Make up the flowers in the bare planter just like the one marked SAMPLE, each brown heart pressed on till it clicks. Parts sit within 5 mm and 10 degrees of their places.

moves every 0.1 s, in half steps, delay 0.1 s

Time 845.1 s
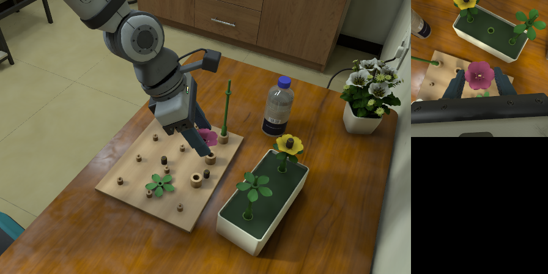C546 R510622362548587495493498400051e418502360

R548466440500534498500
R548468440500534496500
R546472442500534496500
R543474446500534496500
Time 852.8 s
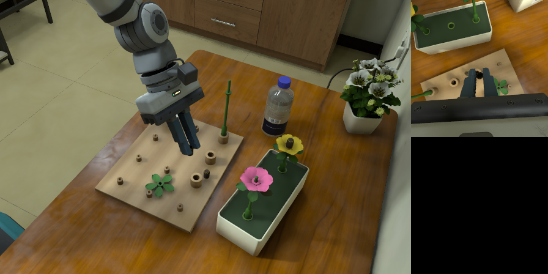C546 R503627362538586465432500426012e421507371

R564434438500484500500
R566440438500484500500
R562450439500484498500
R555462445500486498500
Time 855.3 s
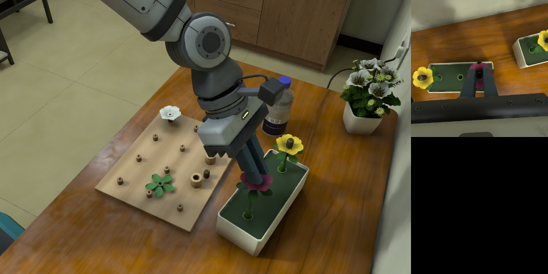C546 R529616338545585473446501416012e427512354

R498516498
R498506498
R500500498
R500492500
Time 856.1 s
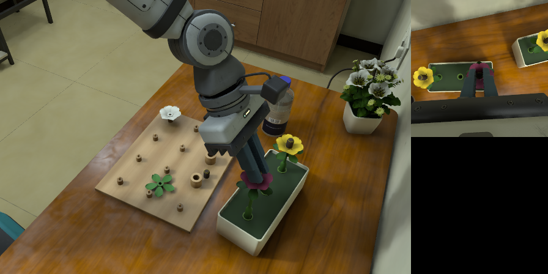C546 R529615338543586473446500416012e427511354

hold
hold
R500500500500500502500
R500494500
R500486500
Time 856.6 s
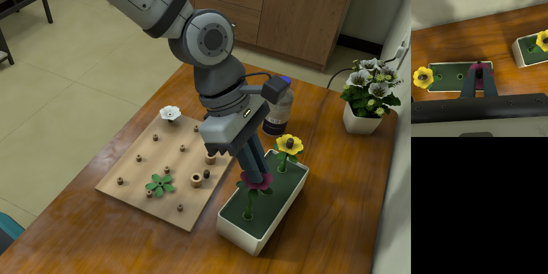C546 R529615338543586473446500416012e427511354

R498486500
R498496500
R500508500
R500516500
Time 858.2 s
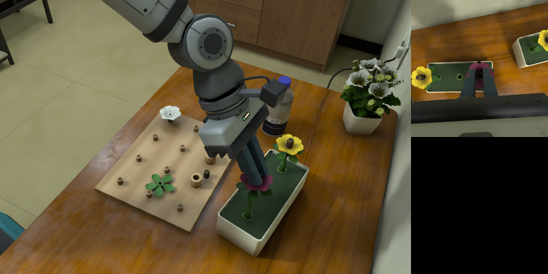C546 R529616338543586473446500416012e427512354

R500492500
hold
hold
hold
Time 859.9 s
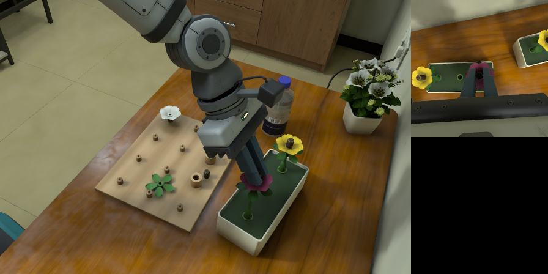C546 R529616338545585472447501415012e428512355

hold
R498526498
R498514498
R498502498
R498494498
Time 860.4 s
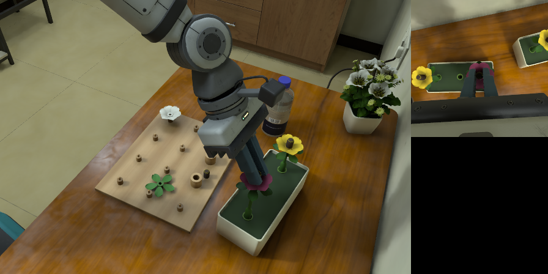C546 R529616339544585472446500416012e427512355

R500492498
hold
hold
hold
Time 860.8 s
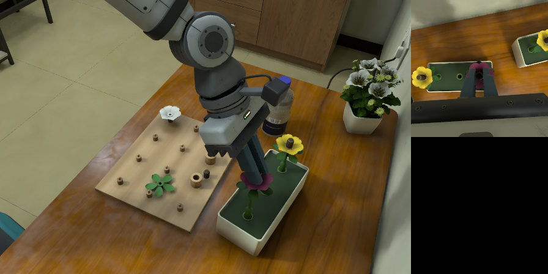C546 R529615338543586473446500416012e427512354

R500504500
R500508500
hold
hold
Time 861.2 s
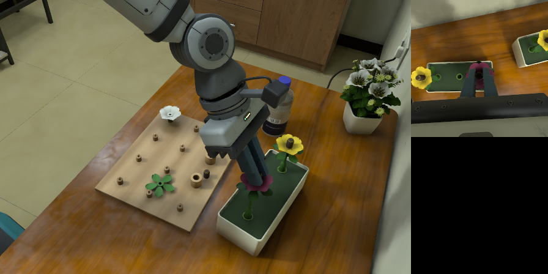C546 R529616338543586473446500416012e427512354

hold
R498500500500500500510
R498498500500500500508
hold
R500496500
R500488500
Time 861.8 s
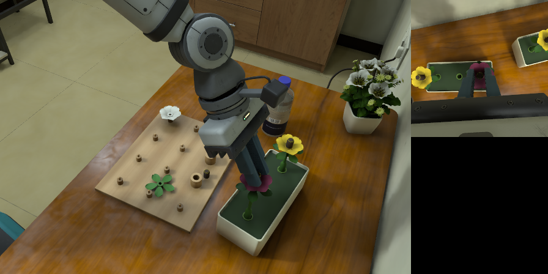C546 R529616338543586473446500416020e427512354

R500476502
R499468510500498500500
R498468520
R494472542500494498500
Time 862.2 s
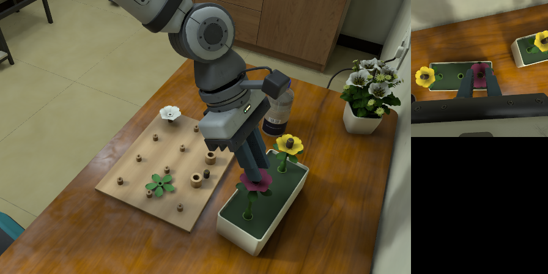C546 R529612339543586473447500415020e426510355

R490476565498490498500
R488480587498488498500
R485484597500486500500
R485488601500486498500
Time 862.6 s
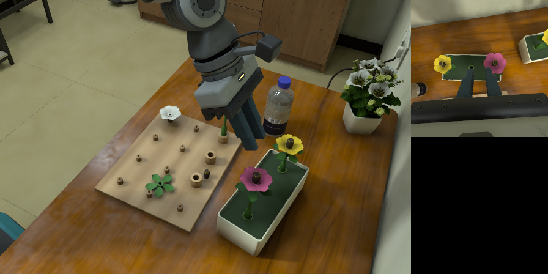C546 R527607352546585475452500412020e422506360

R485490601500486498500
R487496601500484500500
R487498599500484500500
R487502595500486498500
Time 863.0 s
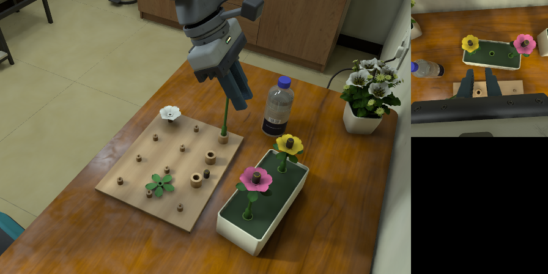C546 R524605370548585479460500408020e419504369

R486504587500488498500
R489510571500490498500
R493514556500492498500
R495516536500494500500
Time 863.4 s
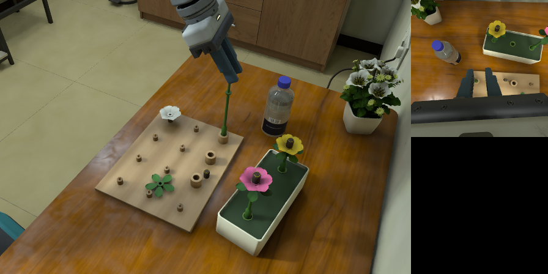C546 R522606391551584484470500405020e417505377

R496516518
R499510506
hold
hold
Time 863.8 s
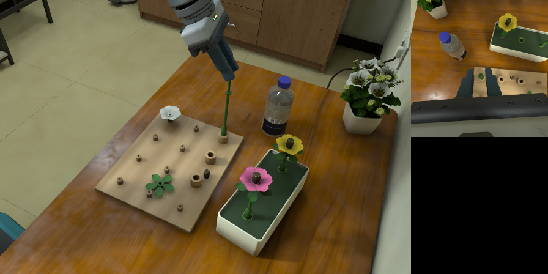C546 R521609396552584485473500404020e418506379

hold
R500512498
R500524498
R500532498
R500534498
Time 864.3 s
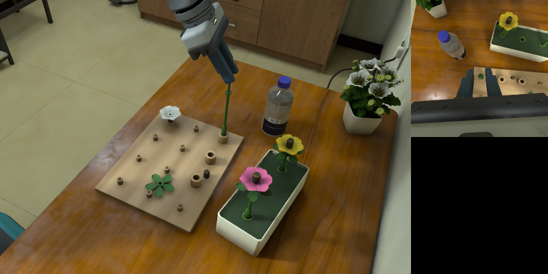C546 R521610396552584486473500404020e419507380

R500528500
R500522500
hold
hold
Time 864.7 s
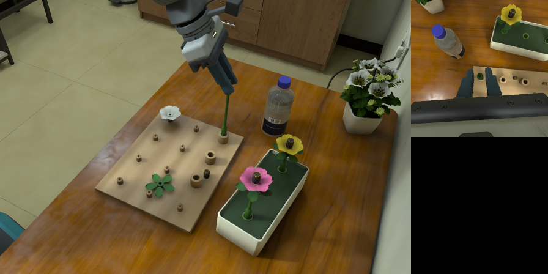C546 R521617396552584486473500404020e421510380

R500498500
hold
R500500500500500500480
hold
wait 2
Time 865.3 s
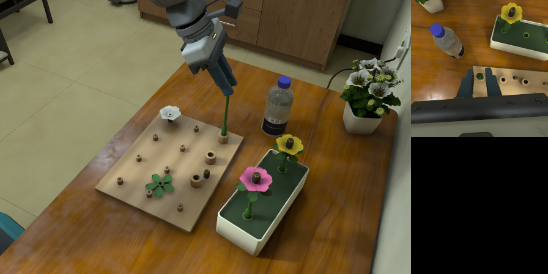C546 R521618396552584486473500404020e421510380

hold
hold
R500496500
R500482500
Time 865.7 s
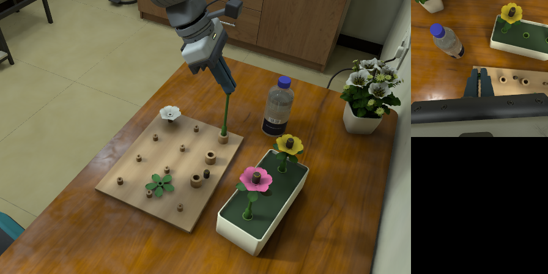C546 R521618396552584486473500404004e421510380

R500462500
R500444500500498496500
R502432496501496492500
R507426487499490484500
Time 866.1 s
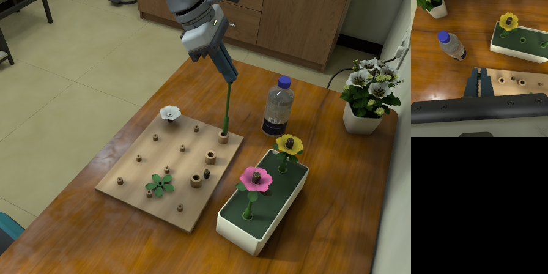C546 R521609396554583486474501403004e419507379

R512430477498484478500
R515444469498476474500
R517460465498472476500
R515474463500468482500
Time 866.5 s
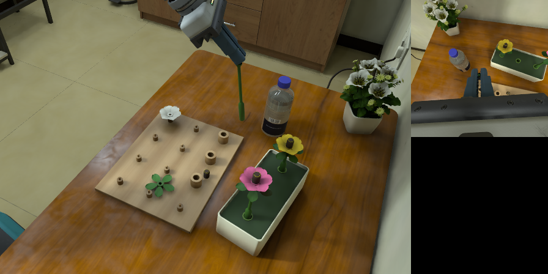C546 R524597392566575492485503401004e412499374

R515482465501468488500
R513490463503466494500
R512500459502464498500
R514502457502464504500
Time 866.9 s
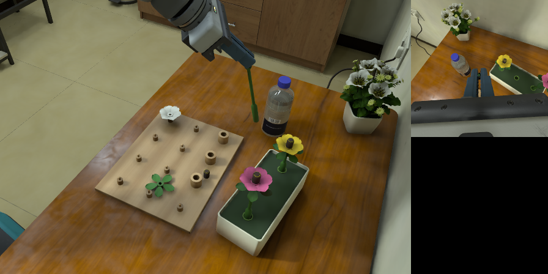C546 R527593383572568511512504401004e411496366

R512506457499466508500
R508514453495466516500
R509520449490468519500
R509524447486474521500
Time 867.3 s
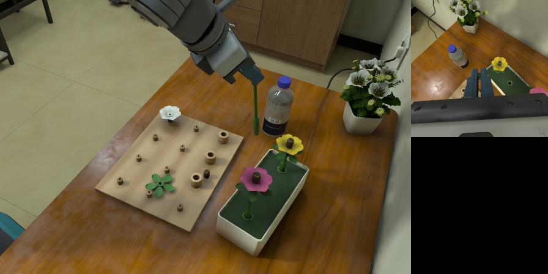C546 R529595374562574527535504407004e415498357

R509526449484480519500
R508524455487488515500
R505520470491494507500
R501512484496498504500
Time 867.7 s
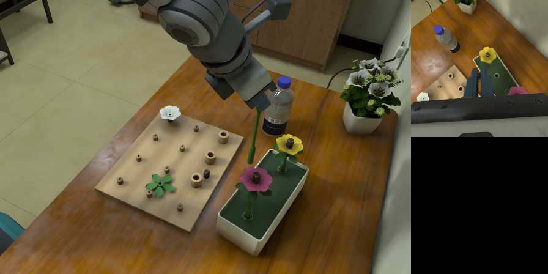C546 R531600363548584526546501411004e421504352

hold
hold
hold
R509502491
R520506480
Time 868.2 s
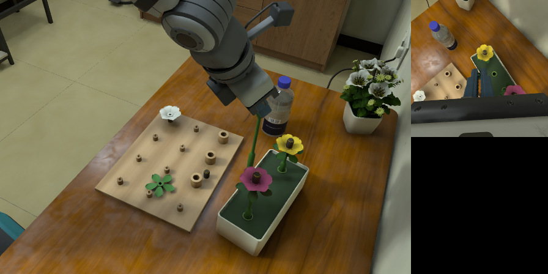C546 R531601362547584525547500412004e422505351

R529510469
R529510465
R527508468
R520508476
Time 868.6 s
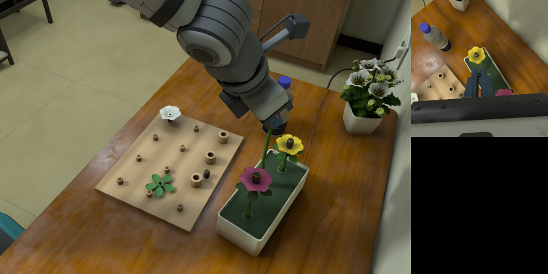C546 R536603356547584525547500412004e426510348

R513510485
R505514494
R502518500
R500520500
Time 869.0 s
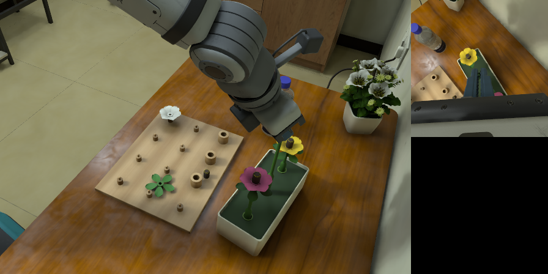C546 R539606353547584525547500412004e428513346

R500522500
R500526500
R500526500
R500522500
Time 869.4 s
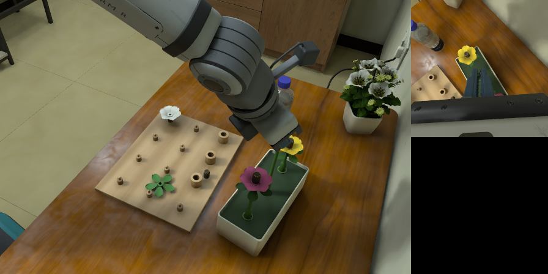C546 R539610353547584525547500412004e430515346

R500512500
hold
hold
R500502500500500500540
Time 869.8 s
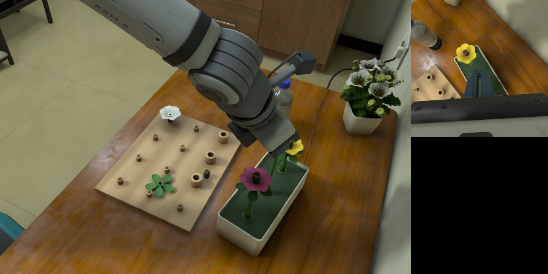C546 R539613353547584526547500412004e431517346

R500500500500500500540
R500498500500500500540
R500494500500500500540
R500482500500500500540
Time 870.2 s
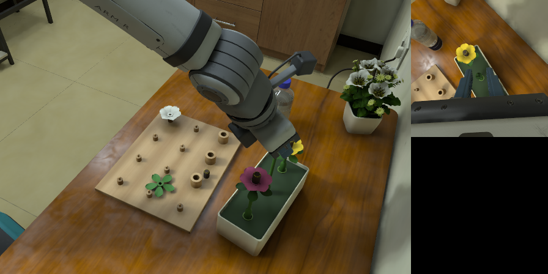C546 R539613353547584526547500412025e431517346

R500470500500500500535
R498460502
R494460501
R477474506498496502500
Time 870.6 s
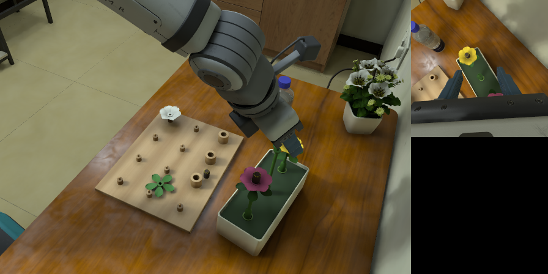C546 R539607353547584526547500412065e429514346

R457492510496490504500
R432514518495486506500
R416530520495482508500
R405542523493480507500
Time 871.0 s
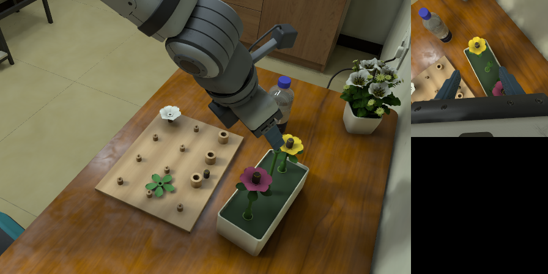C546 R530606355544586526552499415069e424508347

R403550523493480507500
R406558521493480509500
R412562520493480509500
R416570520495480508500
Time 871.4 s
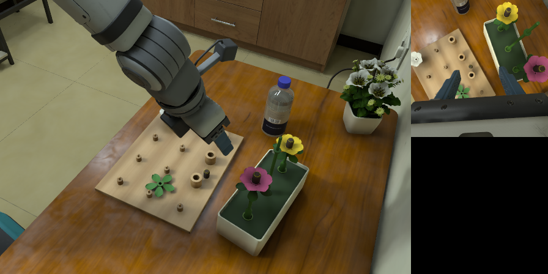C546 R508618360534590528565499424069e419502349

R420574519495482508500
R430580516495486508500
R445580513495488506500
R463572509498492504500
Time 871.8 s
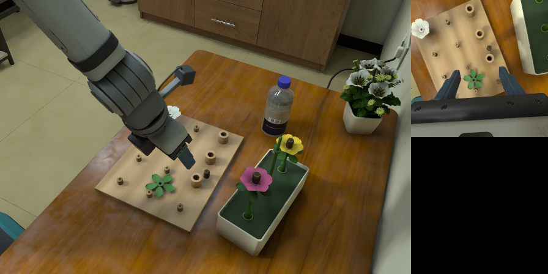C546 R493634364527592529574500433069e421504350

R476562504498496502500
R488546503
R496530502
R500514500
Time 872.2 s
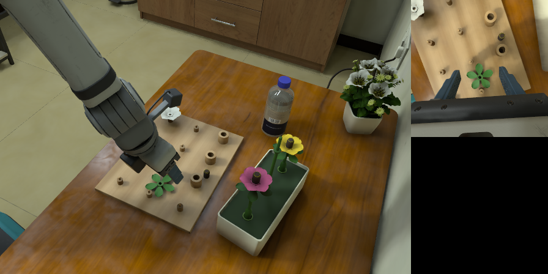C546 R488645365525593528576500435069e426510351

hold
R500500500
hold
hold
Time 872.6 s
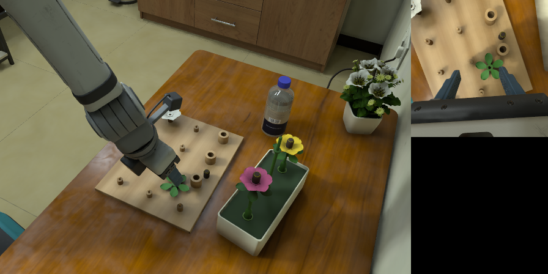C546 R488647365525593528576500435069e427511351

R502494500500508500500
R504490498502518500500
R506490499502528498500
R508494497500534498500
